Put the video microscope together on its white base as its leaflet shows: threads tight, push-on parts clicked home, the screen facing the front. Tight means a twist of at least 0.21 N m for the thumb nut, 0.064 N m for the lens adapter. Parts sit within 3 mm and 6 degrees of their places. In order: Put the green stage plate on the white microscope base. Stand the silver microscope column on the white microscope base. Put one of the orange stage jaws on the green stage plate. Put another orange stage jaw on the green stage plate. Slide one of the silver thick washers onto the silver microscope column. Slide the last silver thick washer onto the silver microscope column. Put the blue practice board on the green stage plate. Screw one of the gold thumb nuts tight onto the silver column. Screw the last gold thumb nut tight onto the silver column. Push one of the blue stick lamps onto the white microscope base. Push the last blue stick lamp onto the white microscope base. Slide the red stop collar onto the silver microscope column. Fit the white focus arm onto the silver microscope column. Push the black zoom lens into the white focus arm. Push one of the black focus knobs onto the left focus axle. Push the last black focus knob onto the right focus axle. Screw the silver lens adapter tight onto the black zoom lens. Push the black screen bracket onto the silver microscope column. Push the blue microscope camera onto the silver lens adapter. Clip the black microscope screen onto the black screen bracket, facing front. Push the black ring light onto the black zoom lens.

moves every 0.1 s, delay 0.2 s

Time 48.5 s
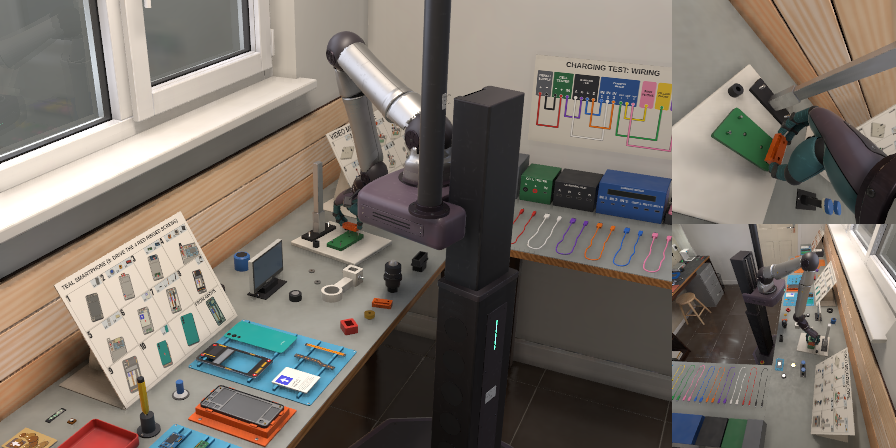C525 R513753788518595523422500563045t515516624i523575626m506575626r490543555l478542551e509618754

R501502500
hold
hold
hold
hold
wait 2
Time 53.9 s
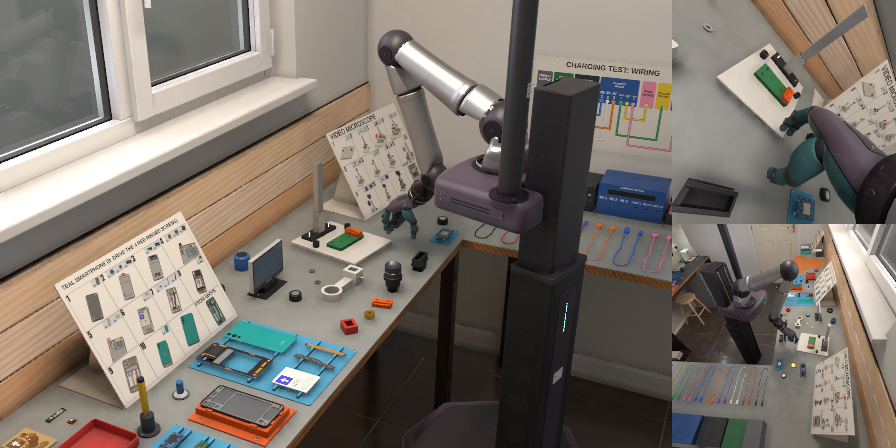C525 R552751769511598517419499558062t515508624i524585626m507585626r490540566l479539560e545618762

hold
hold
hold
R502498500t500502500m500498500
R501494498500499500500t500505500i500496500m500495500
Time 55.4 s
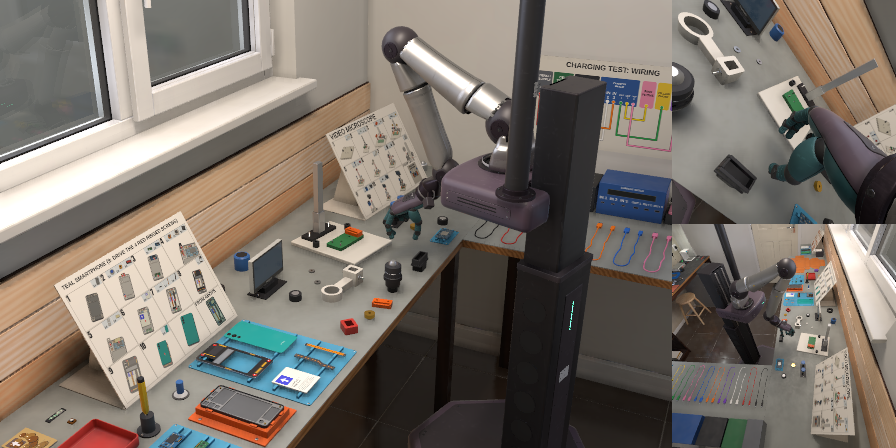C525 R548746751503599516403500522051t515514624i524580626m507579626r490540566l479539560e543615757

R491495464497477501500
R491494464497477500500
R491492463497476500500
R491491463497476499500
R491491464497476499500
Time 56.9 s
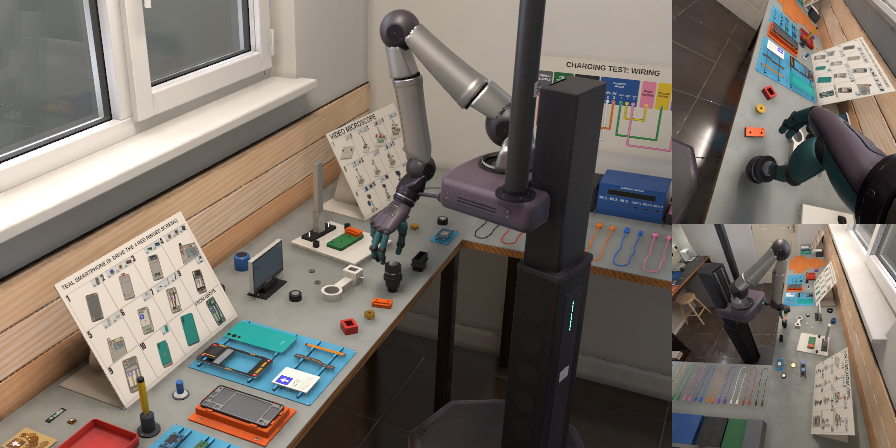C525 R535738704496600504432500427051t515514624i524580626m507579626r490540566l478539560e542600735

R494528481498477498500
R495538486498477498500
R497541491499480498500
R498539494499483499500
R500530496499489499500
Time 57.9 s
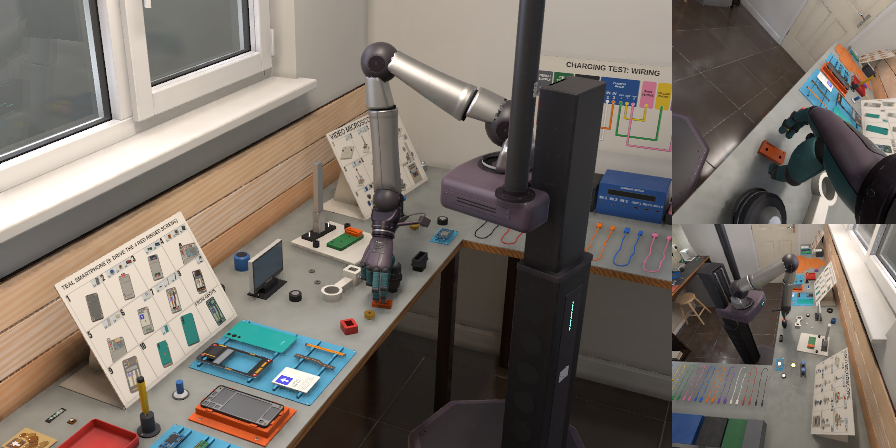C525 R531759693500600500473500404051t515514624i524580626m507579626r490540566l478539560e530621736

hold
R501507501t500512500i500488500m500488500
R500514501500501500500
R501518501t500512500i500487499m500487499
R501516501t500510500i500487500m500487500
R501511500t500510500i500492500m500495500
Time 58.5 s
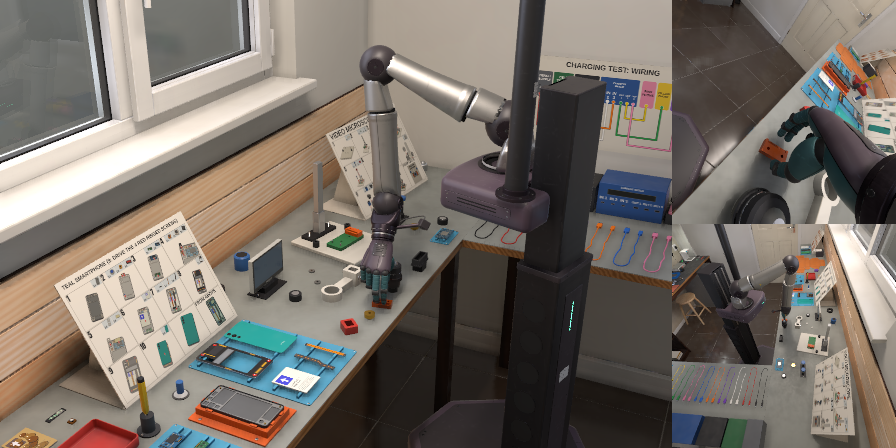C525 R531762693500600500473500404030t515524624i524569626m507569626r490540566l478539560e529625737

R501505500t500504500i500499500
Rt501508497i499498498m499497498r500500499l500500499
Rt501510496i499496498r500500497l501500497
Rt501510497m500495498
R501502501500500500500t501511497i499495499m500494498r500500497l501500497
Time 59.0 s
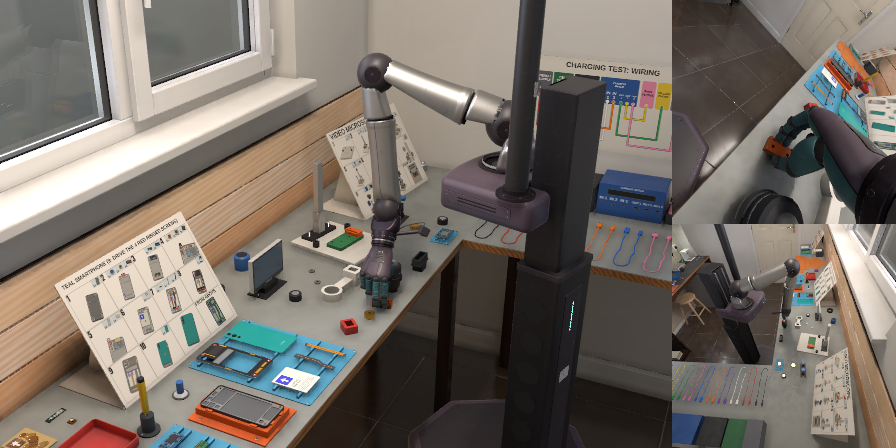C525 R531765693500600500472500404020t515528625i524563625m506563625r490540566l478539559e528627737

Rt502512497i499494499r500500497
Rt502513496i499494498r500500497l500501498
Rt502515496i499493498m500493498l500501498
Rr500501498l500501498
R501498502t502517495i499492498m499492497r500501498l500501498
R500491503500502500500
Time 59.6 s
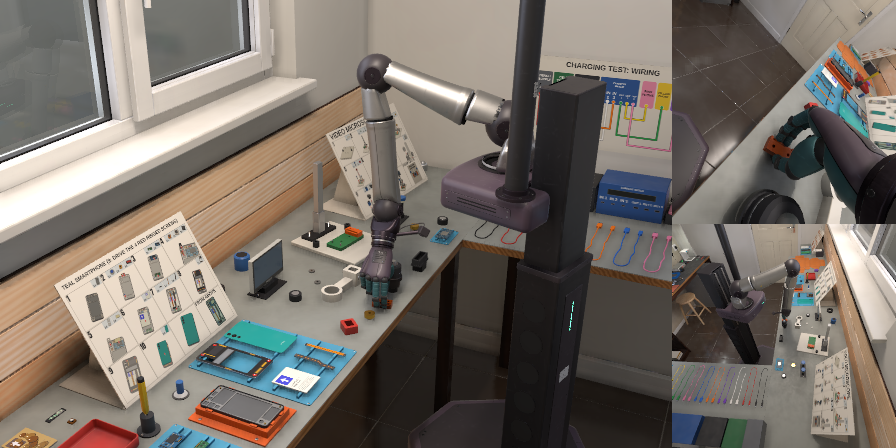C525 R531765693500600500472500404019t515529624i524563625m507563625r490540560l479540554e528627737

R498486506499506500500t502519494i499491497m499491497r500501498l500501498
R494482511498513500500
R491481516497518501500
R489482520497522501500i499492497m500489495r499501499
R489483521497523502500
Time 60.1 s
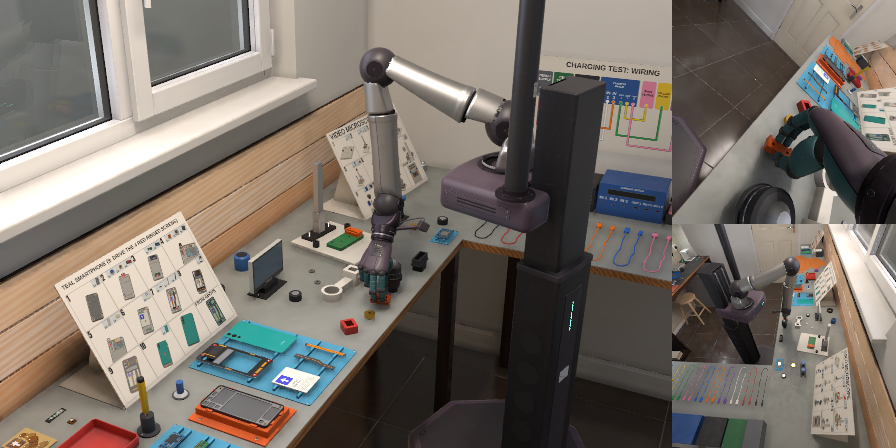C525 R529760697500600498461498408014t515533623i524561625m506562626r490542557l478541552e531623740

R489485521497524502500r500501499
R488485521497524502500t502516495i498492498r500501499
R488485521497524502500
R489485521497524502500
R489485521497524503500
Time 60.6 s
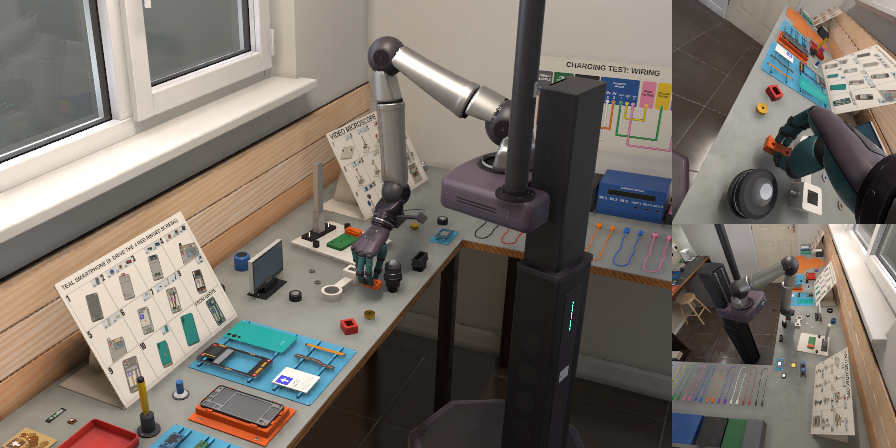C525 R523753705496600494432493427014t515532623i523560625m507562626r490543556l478541551e536618747

R489485521497524503500
R489485520498524503500
R488484520498523503500
R489485520498523503500
R489485521498524503500
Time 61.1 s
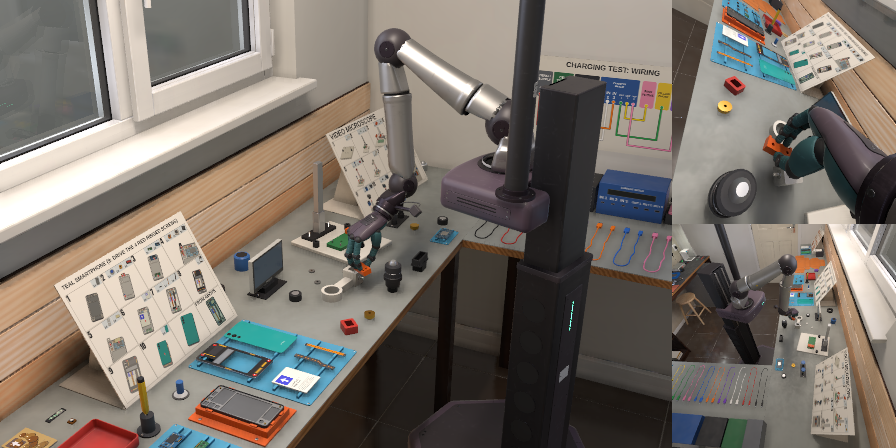C525 R517747714490599492411487456014t515532623i523560625m507562626r490543556l478541551e540614750

R489485520499524504500
R488485520499524504500
R488485519499524504500
R489484520499524504500
R489484520500524504500
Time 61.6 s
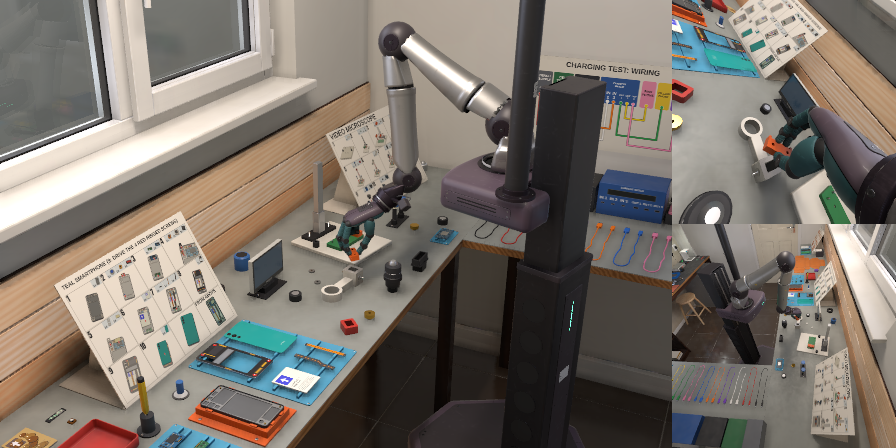C525 R512741723482598494402482489014t515532623i523560625m507562626r490543556l478541551e542610750

R489485520500524504500
R489485519500524504500
R489486519500524503500
R490486519501524503500
R491489519501524502500
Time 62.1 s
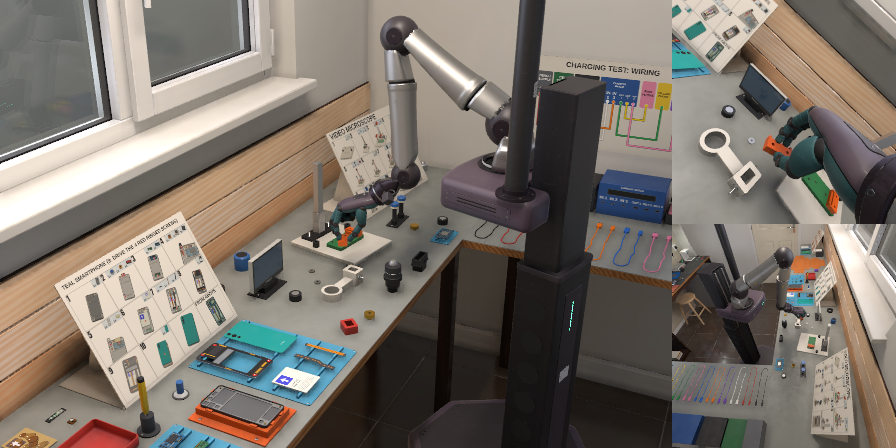C525 R506735731476597501406477524014t515532623i523560625m507562626r490543556l478541551e543606746

R493493518501524501500
R494498517500524500500t503516495i499493497m499488494
R496502517500524499500
R498505517499524498500
R500508517499524497500
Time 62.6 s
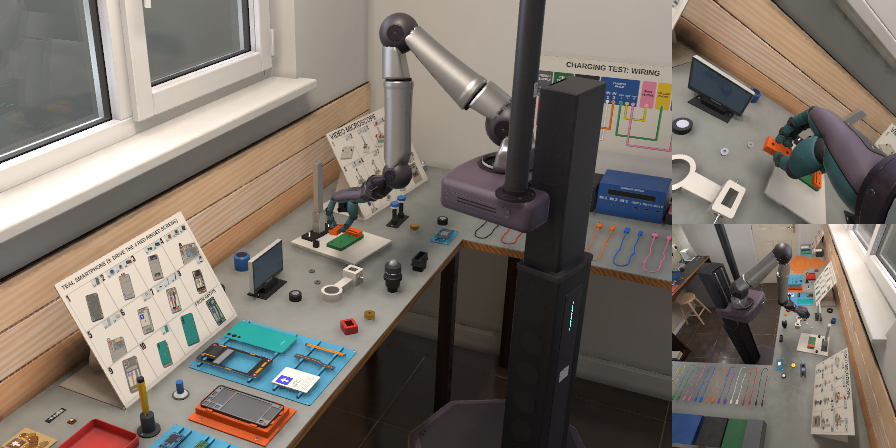C525 R502732739477597510420476555014t515532623i523560625m506562626r490543556l478541551e541604740

R500509516499524497500
R501509516498524497500
R500509516498524497500
R500509517498524497500
R500510517498524498500
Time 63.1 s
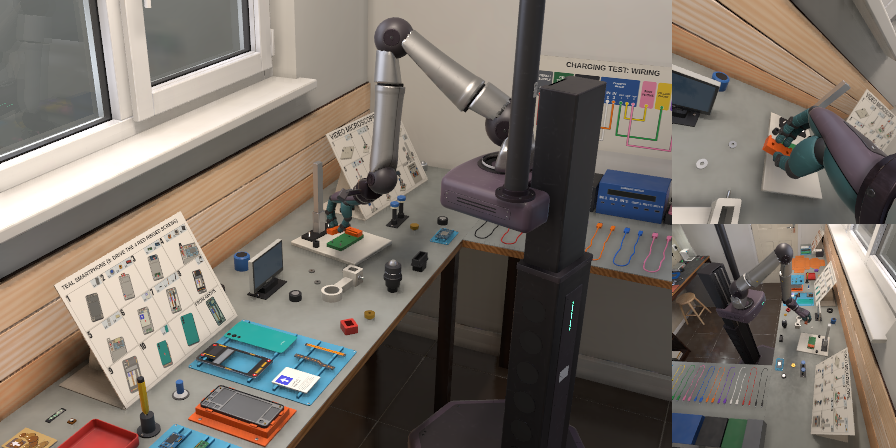C525 R502736747486598514444480580014t516533623i523560624m506562626r490543556l478541551e538606737

R501510517497523498500
R501510517497523498500
R501509517497524498500i499494498m499487494
R501509517497524498500
R500509517496524499500
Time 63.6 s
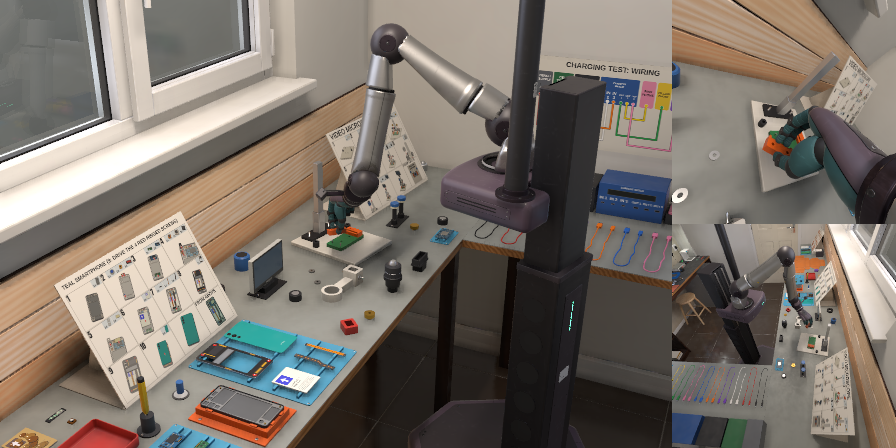C525 R502741754494599514474485595013t516533623i523559624m506562626r490543556l478541551e536610738

R500509517496524499500t500506498i500495499m500498500
R501510517496524499500
R501508515497520500500t498489504i501506502m501507504r500497510l501498508
R501505509498512500500t499497502i500502501m501502502r500497508l501498507
Rt498492503i500504501m501505502r500499507l500499506
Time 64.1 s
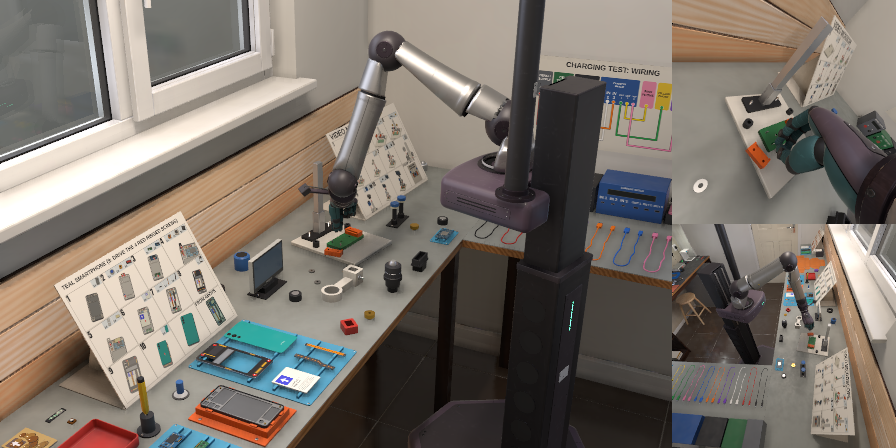C525 R502745761499600509508491599000t517543621i523555624m506553622r490542559l479540553e535616744

Rt500503500i500498500m500499500r500500501l500500501
Rt501511496i499494498m499495498r500501498l500500498
Rt502516494i499492497m499493497r500500498l501500498
R501495500500499500500t500504498i500501500m500501500
R501490500500498500500t499481504i502518503m501520503r500500501l500500501
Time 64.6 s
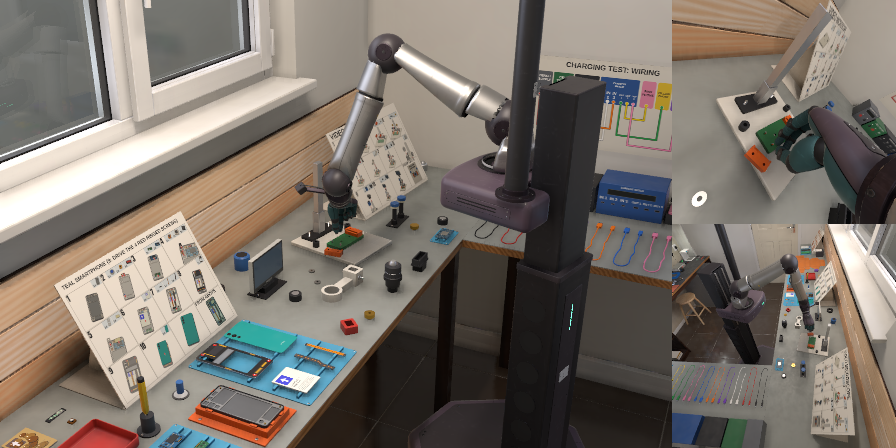C525 R502746762500600509513492599000t516545621i523554623m506552623r490541563l479539557e535617745

R501488500499492500500t499462504i502528503m501533503r500500502l500500502
R501491500499486500500t499459502i500529501m500533501r500500502
R501496500499480500500t500474500i499521499m500521500r500500502l500500502
R501500499499477500500
R500502499498476500500m500503500
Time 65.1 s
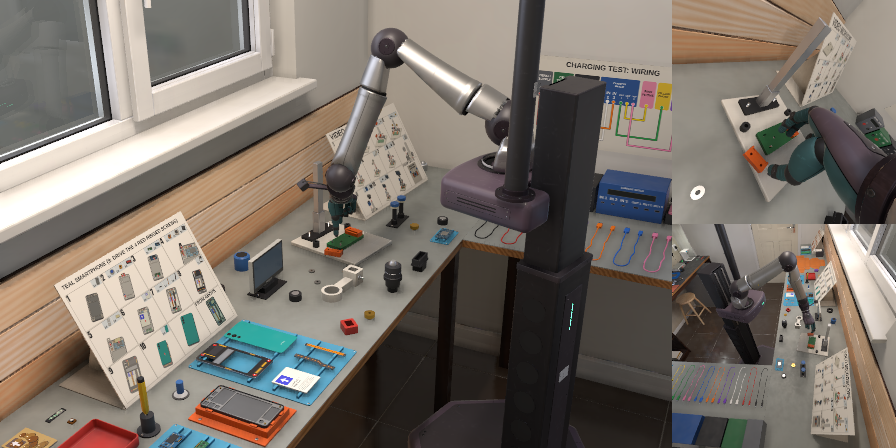C525 R502743762499600508499492600070t515504625i524588626m506590626r490540565l479539559e538612745

R501504499498476500500
R501505499498476500500
R500506499499475500500
R500507499499475499500
R499508499498475499500
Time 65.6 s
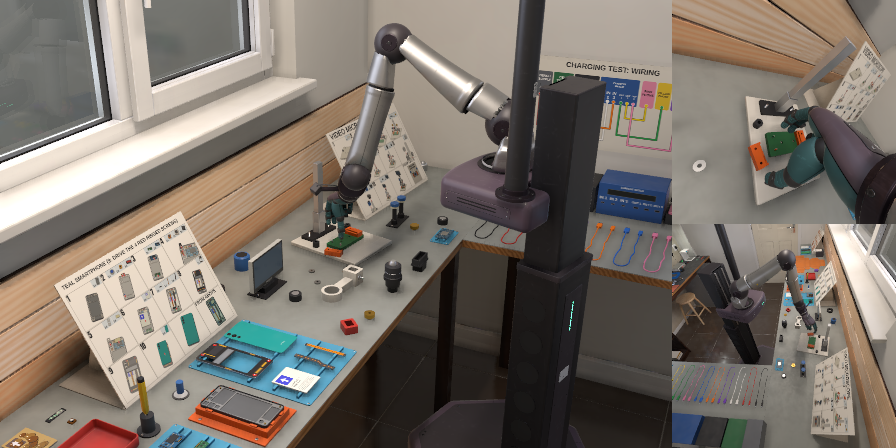C525 R501744761497600505464495593076t515501625i524592626m506593626r490540566l478539560e539611746

R499508500498476499500
R500508500499476499500
R500508499499476499500
R500508499499475499500
R499508499499475499500
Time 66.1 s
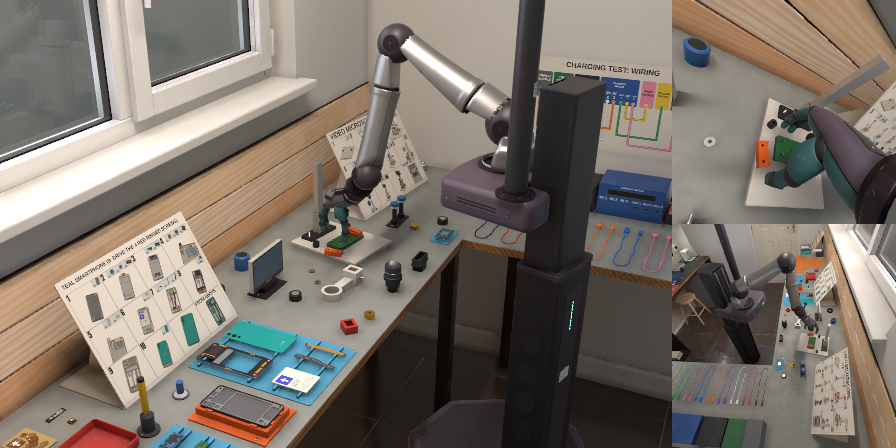C525 R500748761498600502433497574076t515501625i524592626m506593626r490540566l478539560e542612752

R499508500499476499500
R499508500499478500500
R500508500499480500500
R500509500499485500500
R500509500499491500500
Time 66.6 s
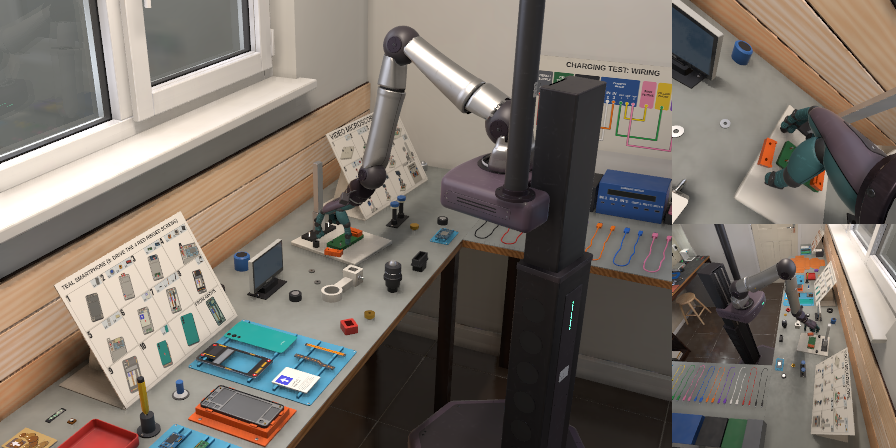C525 R500752761500600500412500547076t515501625i524592626m506593626r490540566l478539560e547616762

R501508499
R501504499500498500500
R501501500
hold
hold
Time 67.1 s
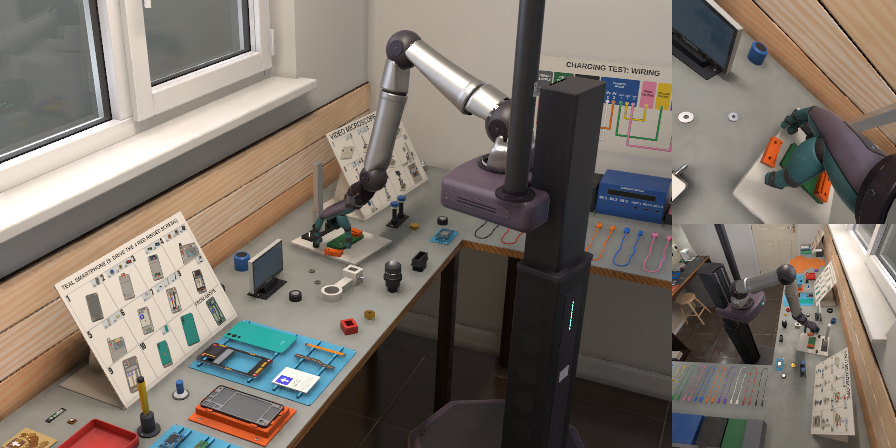C525 R499755761500600500408500539076t515501625i524592626m506593626r490540566l478539560e548619765

hold
R501507500t500502500i500498500m500498500
R501514499500499500500t500503500i500499500m500499499
R501518499t500510500i500496500m500496499r500500498l500500498
R501516499t500502500i500499500m500499500r500499500l501500500
R502510500t500509500i500494500m500494500r500500499l501500499e501513507
Rt500498500i500499500m500499501r500500501l500500501e502506505
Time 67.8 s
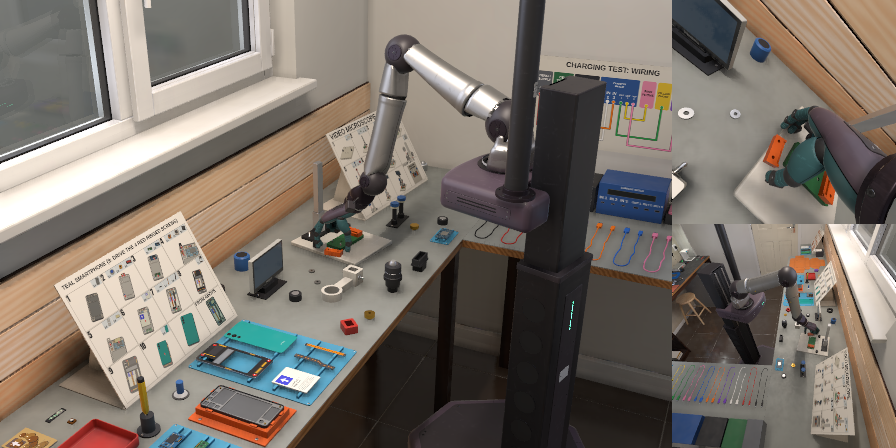C525 R499759760500600500408500538067t515507625i524590626m506590625r490540565l478539559e546624766

hold
Rm500502500
hold
Rt500499500
Rt500511500i500489500m500488500
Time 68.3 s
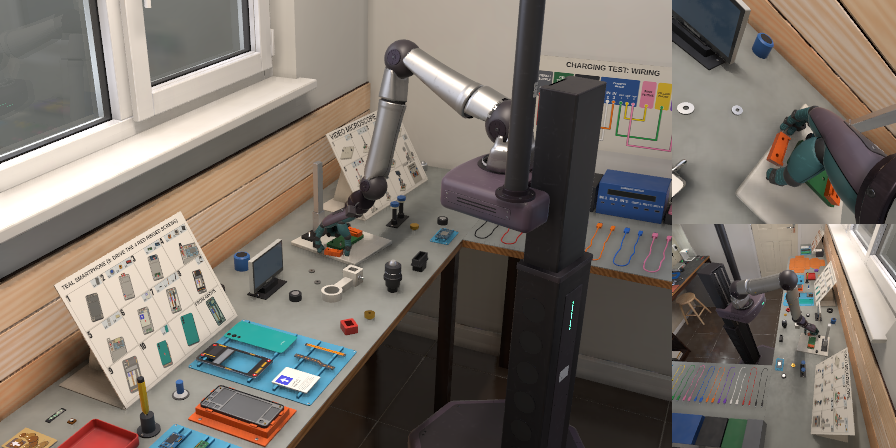C525 R499761760500600500408500538067t515506625i524588626m506588625r490540566l478539560e547625768

hold
Rt500510500i500489500m500488500
Rt500509500
Rt500501500i500499500m500499500
Rt500509498i500496499m500496498r500500498l501500498
Rt501517496i499492498m500492497r500500497
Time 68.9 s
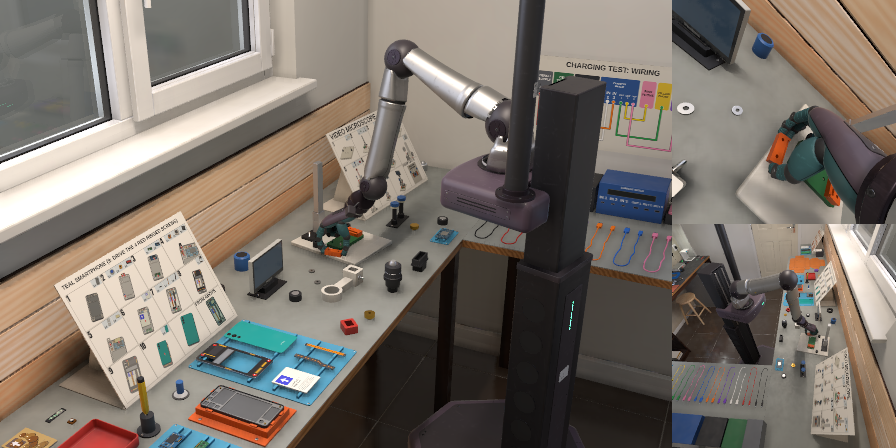C525 R499761760500600500408500538047t515515625i524577626m506577626r490540566l478539560e547625768

Rt501520496i499491498m500491497r500500497l501500497
Rt502521496i499489498m499489497r500500497
Rm499489498r500500497l500500498
Rr500500497l500500498
Rr500500497l500500498
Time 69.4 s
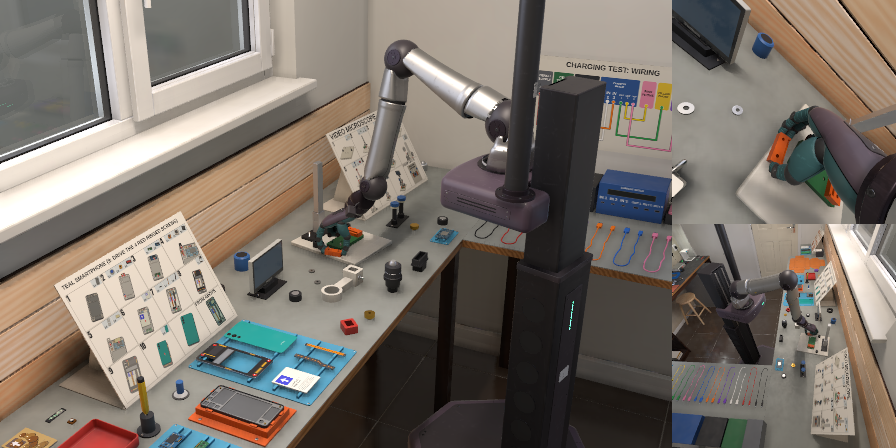C525 R499761760500600500408500538045t515516624i524576625m506576625r490540562l479539556e547625768

Rr500501497l501501498
hold
Rt501520496r500501498l500501498
R501494500
R501489501500501500500
R502485507500505500500r499501499l500501499
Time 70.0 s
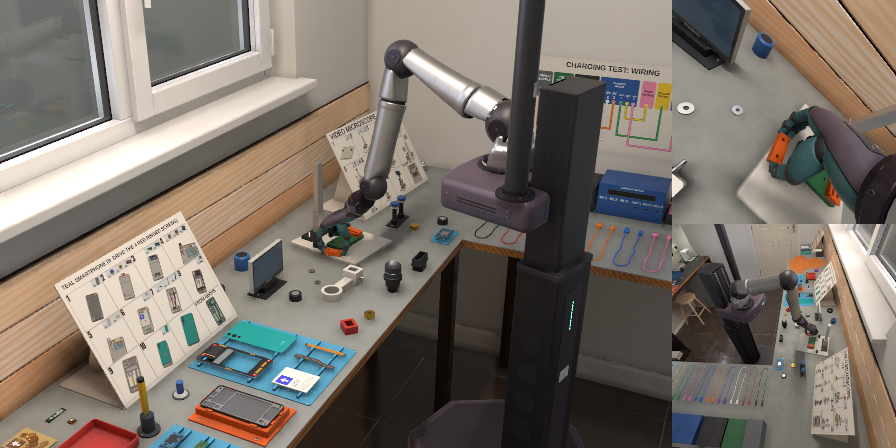C525 R499761760500600500408500538045t515516624i524576625m506576625r490541558l479541552e547625767

R504485514500510500500
R505485521500514500500
R507487524500516500500r500502499
R507490525500515500500
R507494522500513500500
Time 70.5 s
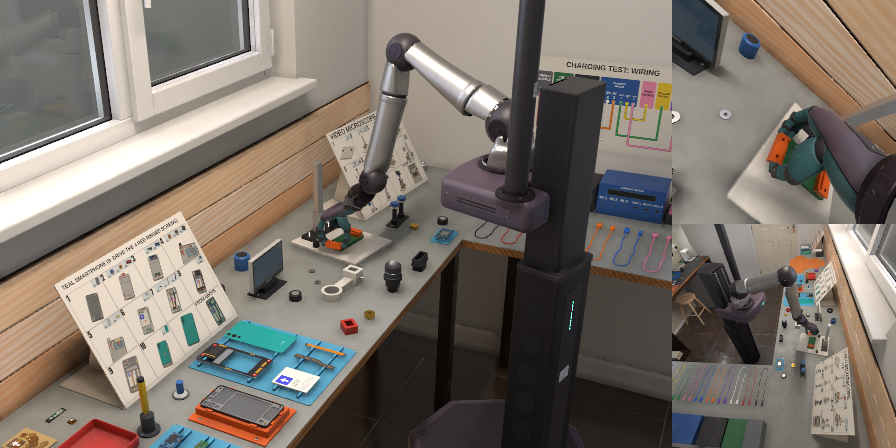C525 R500756765500600500413500549045t515516624i524576625m506576625r490542556l478542551e548619765

R505500516
R503505508500504500500
hold
hold
R501500500
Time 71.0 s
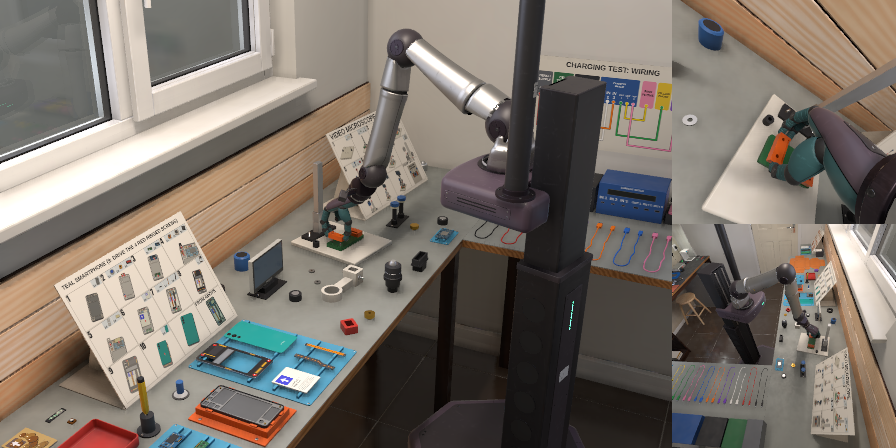C525 R502755772500600500421501561045t515516624i524576625m506576625r490543556l478542551e548619765

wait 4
R500500500
R500500500501499499500
R500502500502499498500
R500503500
R501505500
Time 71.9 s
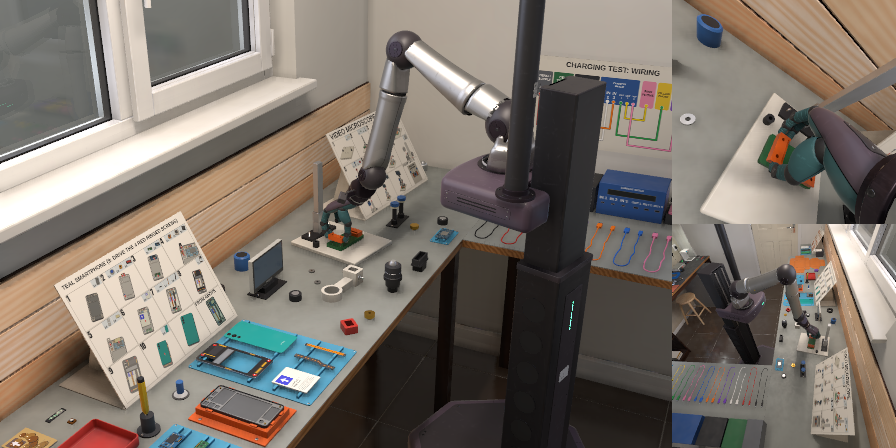C525 R502756773501600501420501560045t515516624i524576625m506576625r490543556l478542551e547619764

R501505500
R501505500
R501505500
R501504500
Rt500520496m500489497
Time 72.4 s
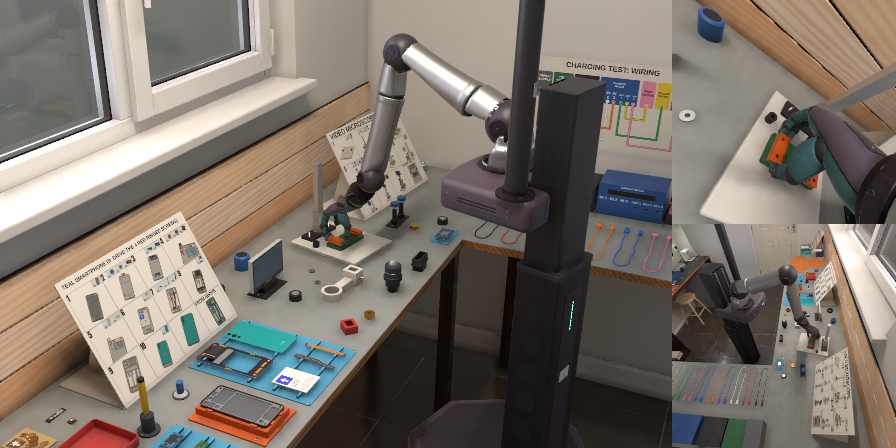C525 R502758773502600501420501560045t515516624i524576625m506576625r490543556l478542551e546621764

R501501500
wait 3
Rt500516498i499492499m500492498
R501499500t500505500i500497500m500497500
R501498500t500499500i500501500m500501500
R502497500t500497500i500503500m500503500
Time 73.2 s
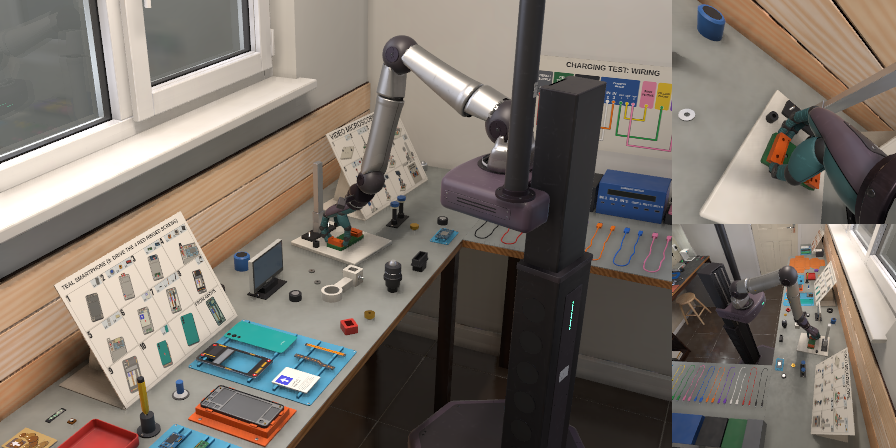C525 R502759773502600502420501560046t515515624i524576625m506576625r490543556l478542551e545622764

R502492499t500496500i500505500m500505500
R500487497t500493500i500508500m500508500r500498503l501498502
R492483486t500496500i500506500m500506500r500499503l501498503
R485482473i500503500r500498506l500498506
R480484464r500499504
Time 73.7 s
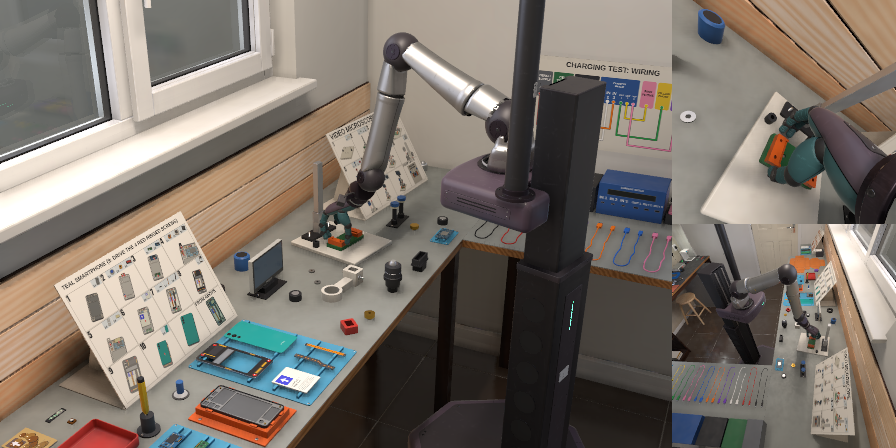C525 R501756771502600502420501560061t515508624i524584625m506584625r490542558l479540553e545618762

R480487465
R485491472r500500502l501500502
R490494481r500500502
R495496490r500500502l500500502
Rr500500502l500500501
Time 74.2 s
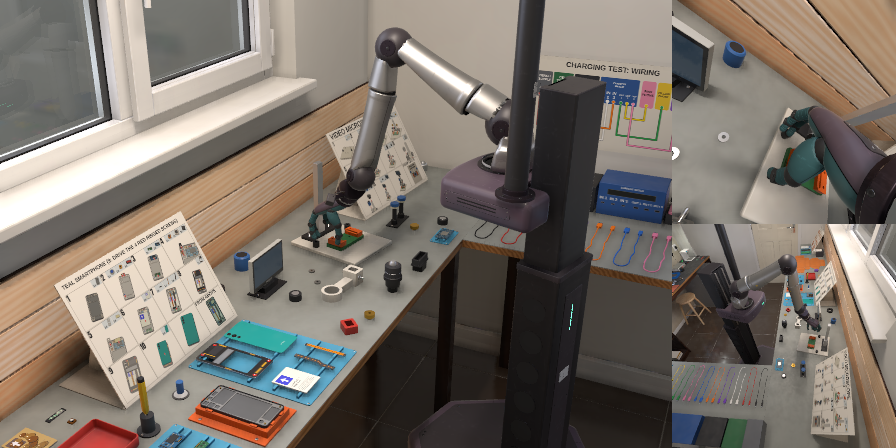C525 R494751758502600501420501560062t515508624i524585625m506585625r490541564l479539559e539614749

hold
Rr500499501
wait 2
Ri500501500m500499500
Rt500495501i498506501m499488496
Rt500488501i495514501m498470481
Rt500483499i494517499m499465463
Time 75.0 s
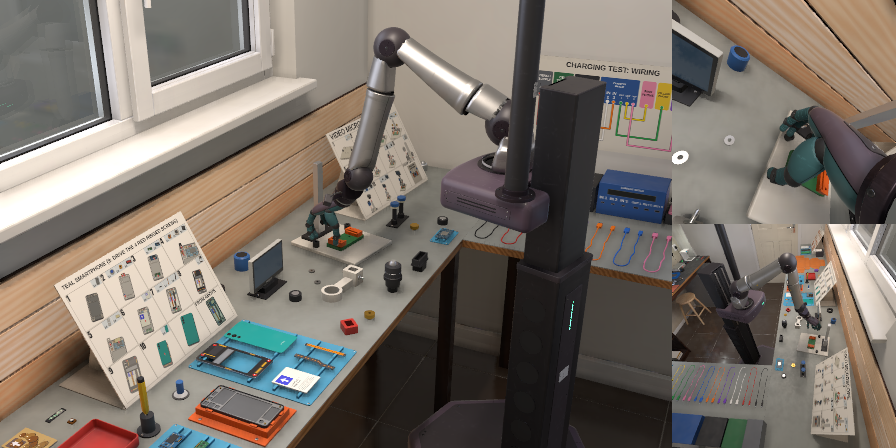C525 R493750757502600501420501560062t515507625i523587626m506581624r490540566l479539560e539613748

Rt501486497i494513497m501474461
Ri496506498m501490474
Rt500496499m501497489
Rm501499494
Rm500500496
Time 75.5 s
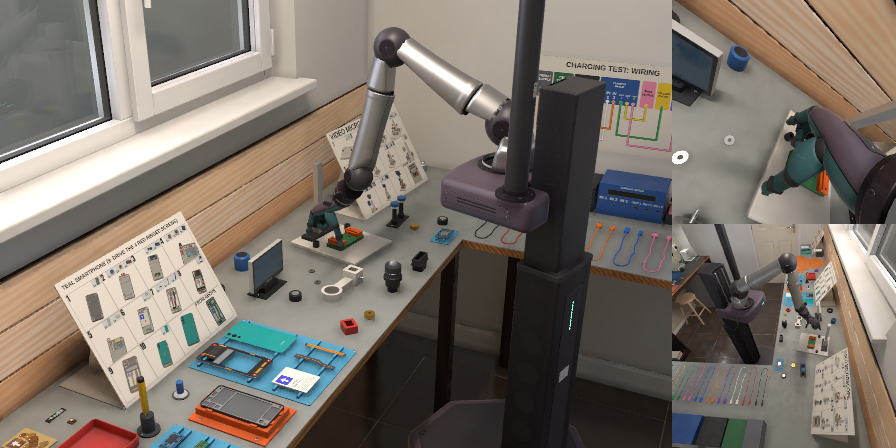C525 R493750757502600502420501560071t515488623i515605624m506544578r490540566l479539560e539613748

R501497499t500516501i500489501
R500492498501499499500t500512502i500489502e501494496
R496494492504498497500t500511500i500487499
R490505482508495495500t501508495i500487490
R485518473512493492500t500511488i500487485
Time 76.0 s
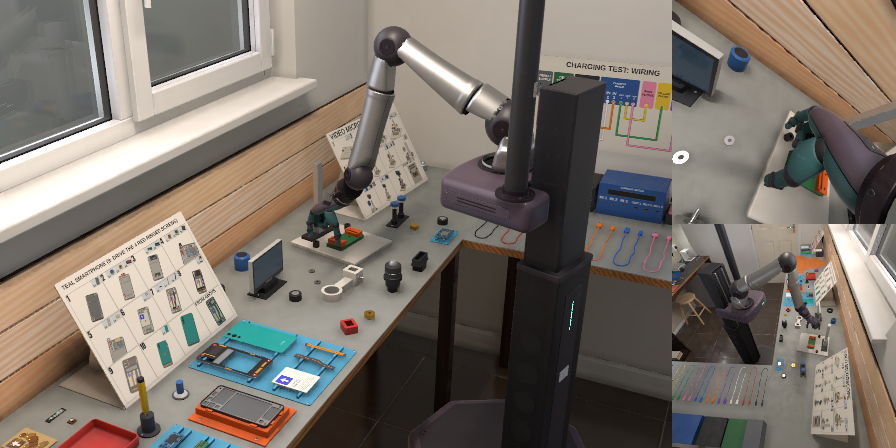C525 R492749757503600503420501559053t515500625i515593625m506544575r490540566l479539560e539612746

R482526468515492490500t501512483i501490485
R482528468516492491500t500510487i501490492
R484526471515492492500t501512493i501490497
R489523478512494494500t500503498i500499499m500500499
R494518487t500503500i500497500m501500500
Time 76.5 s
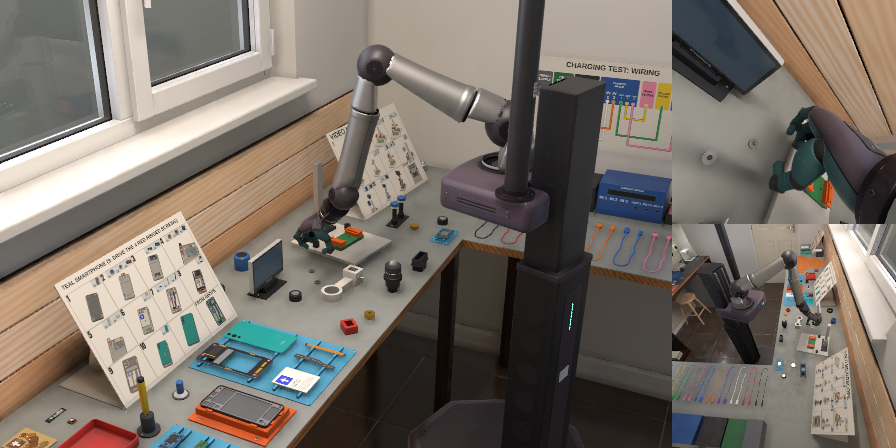C525 R485759746514596523414500550024t516519607i517572608m506544575r490540566l479539560e526622722

R498513494t500501500
R500507498t500502500
hold
Rt501504498i501495498m499500498r500500499l500500499
Rt501502500i500499500m499500500r500500501l501500500
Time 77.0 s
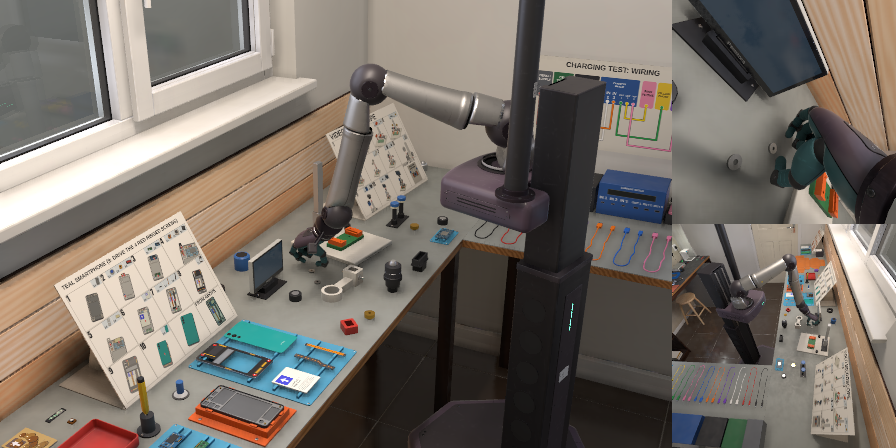C525 R484764742516594530412500548019t516522607i517569608m507544574r490540566l479539560e523629716

Rt500503499i500498499m500500499r500501500
Rt500500501i500502501m500500501r500500501l500500501
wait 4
R502501500
R502503500
R501505501
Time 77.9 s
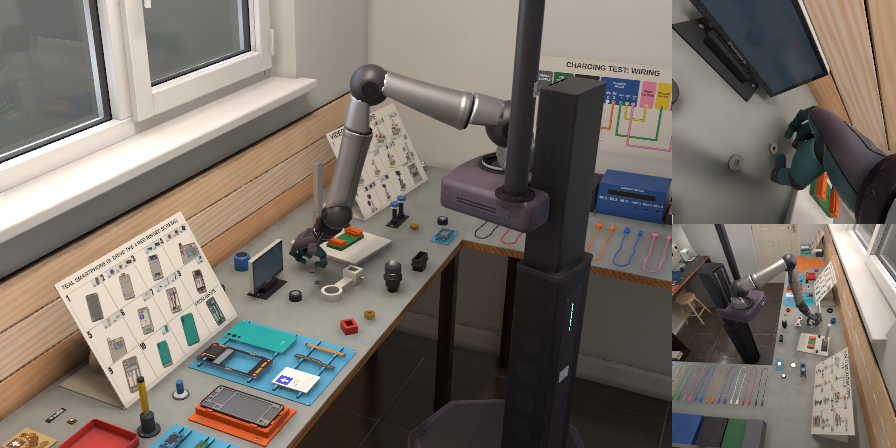C525 R484764742516594530412500548016t517525607i517568608m506544574r490540566l479539560e523629716

R501506501
R501506501
R501506500
R501505500
R501505500
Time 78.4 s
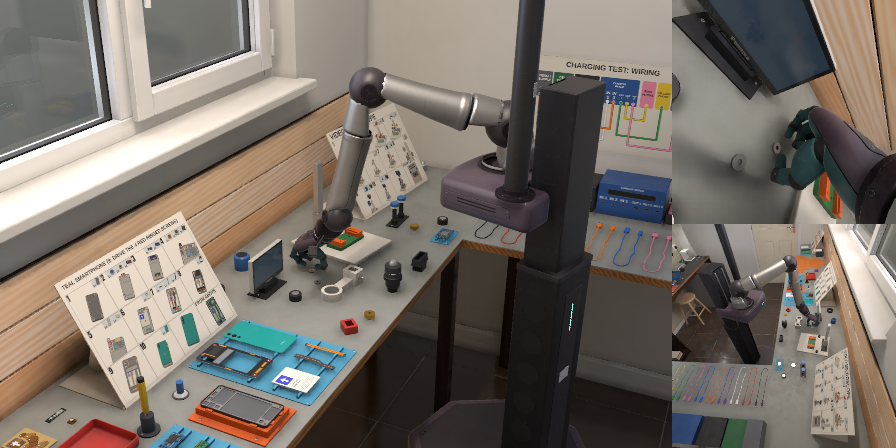C525 R484767743516594530412500548016t517525607i517568608m506544574r490540566l479539560e523631716

R502505500
R502506500
R502505500
R501505500
hold
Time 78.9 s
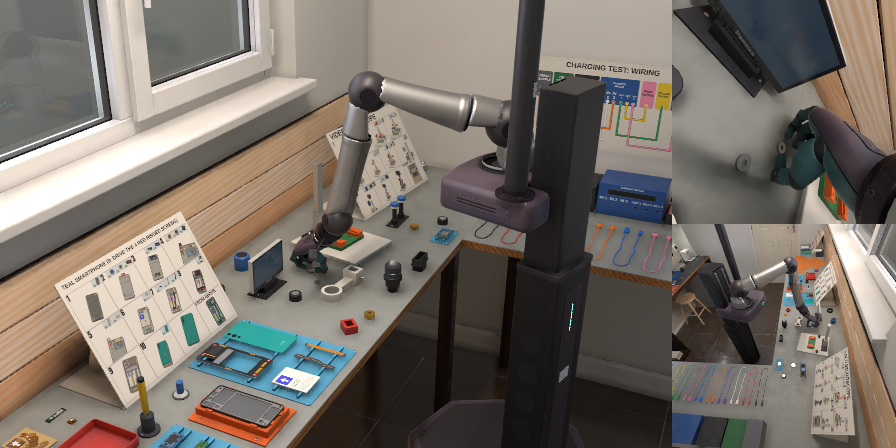C525 R484769743516594530412500548016t517525607i517568608m506544574r490540566l479539560e522634716

R501499500i499501501
hold
Ri499502501
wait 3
Rt500505500i500496501
Ri501495500
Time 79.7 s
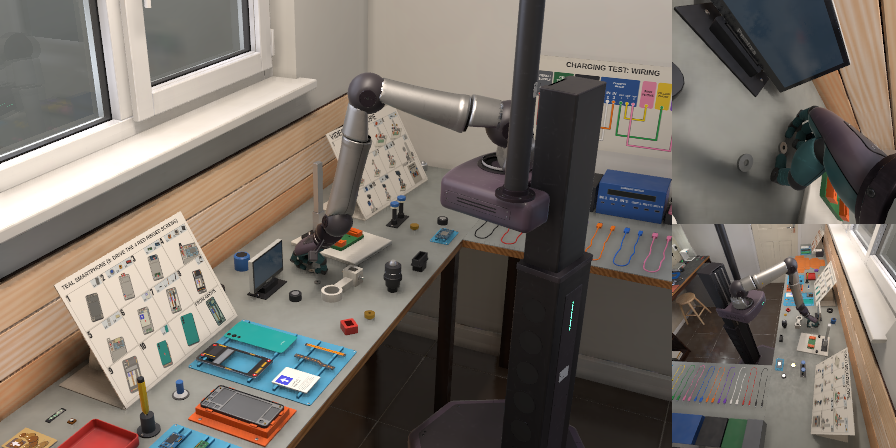C525 R484769743516594530412500548016t517525607i517569608m506544574r490540566l479539560e522634716

Ri501495500
Ri501495500
Rt500501500i500495500
Rt500502500i500495500
Rt500503500i500495500
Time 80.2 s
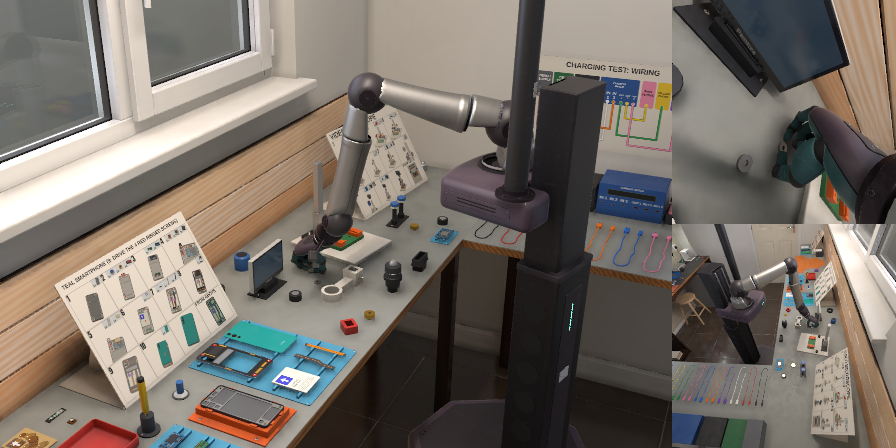C525 R484769743516594530412500548008t517530607i518562608m506544574r490540566l479539560e522634716

Rt501504500i501495500
Rt501499500i500499500
Rt501502498i501497498m500500499r500500498l500500498
Rt501503497m500500497r500500497l501500497
Rt500505498i500496498r500500497
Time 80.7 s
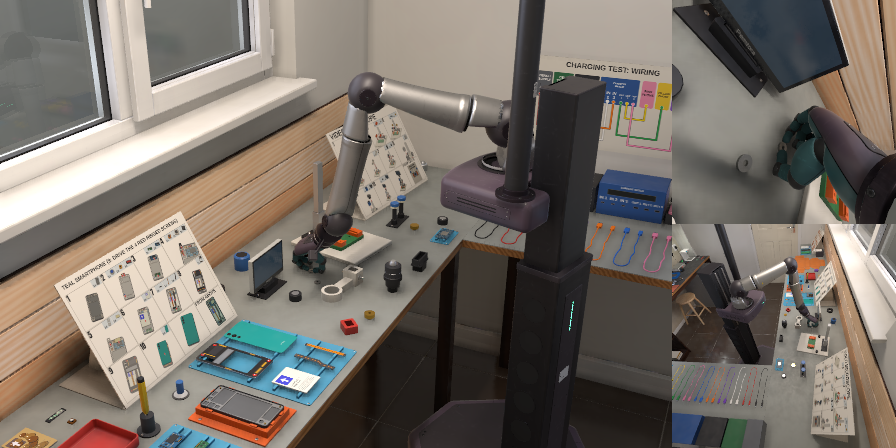C525 R484769743516594530412500548005t518531607i518559608m506543574r490540566l478539560e522634716

Rt500504498m500500497r500500497l501501497
Ri501495498m500500497r500500497
Rm500500497r500500497l500500498
Rm500500497r500500497l500500498
R501499500
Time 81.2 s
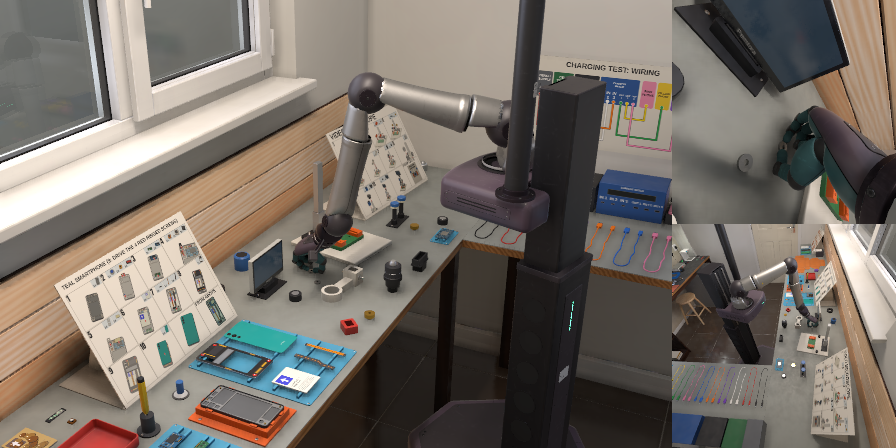C525 R484769743516594530412500548004t518532607i518560608m506544569r490540561l479540555e522634716

R501495500m500500497r500501498l500501498
R501488500t499503498
R499483512501496500500t499501499i500496499m500501499r499502499
R498482529501492500500m500500501r499501501l500500501
R497483545500489500500i500496498m500500502
